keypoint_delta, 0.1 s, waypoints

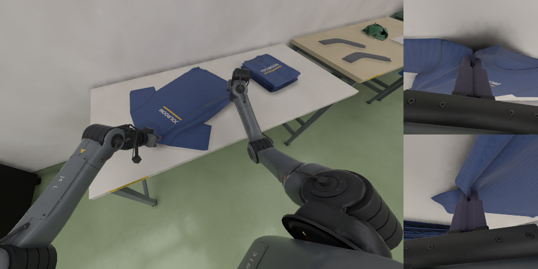R 199 569 682, 7 86 50, -99 0 15, 3. L -216 568 343, 22 84 50, -91 0 40, 5. Base. Head -46 57. Camera 1418, 0 84 54, 100 0 0

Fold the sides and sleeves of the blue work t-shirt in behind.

R493499465499502496508502496 L472500488496500501504500497 B500500500 E502500
